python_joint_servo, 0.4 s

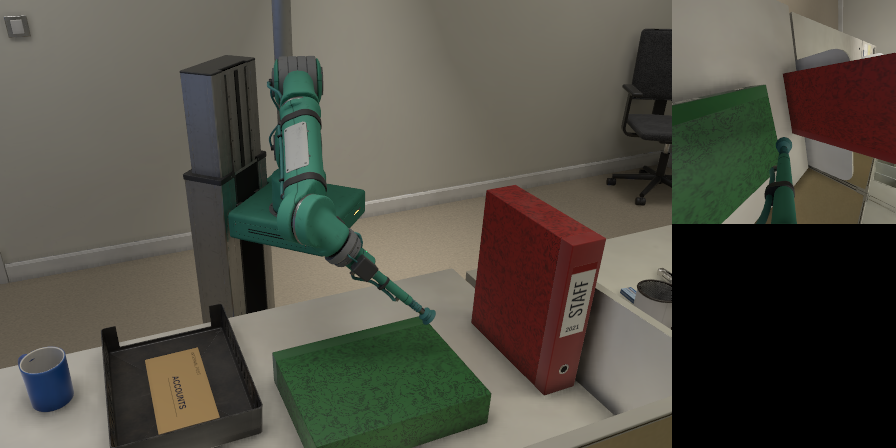R joints 62 20 44 55 28 82 -57, 554 -447 157, 65 32 -69, 50 50 71, 40. Torso joints 497. Camera 770 -1371 824, -36 82 -45, 92 40 -1
arm.servo_j([1.075, 0.350, 0.764, 0.957, 0.482, 1.427, -0.991])
arm.gripper.move(0.040)
torso.move(0.497)

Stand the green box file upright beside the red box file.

arm.servo_j([1.056, 0.364, 0.695, 0.935, 0.180, 1.316, -0.785])
